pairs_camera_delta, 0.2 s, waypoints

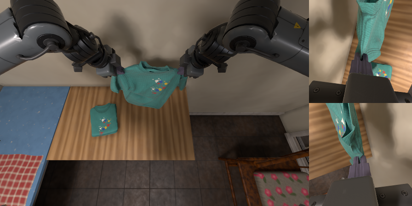R 114 -134 506, -23 5 97, 9 -99 7, 3. L -144 -136 506, 23 5 97, 9 99 -7, 4. Base. Head 0 66. Camera 925, 0 -41 -91

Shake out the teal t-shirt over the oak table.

R: position x=+1 y=-28 z=-21 rotation rx=-0.8 ry=-0.5 rz=+0.2 grip=-3 | L: position x=+0 y=-27 z=-20 rotation rx=-0.5 ry=+0.7 rz=-0.3 grip=-4 | base forward=+0 left=+0 turn_left=+0.0
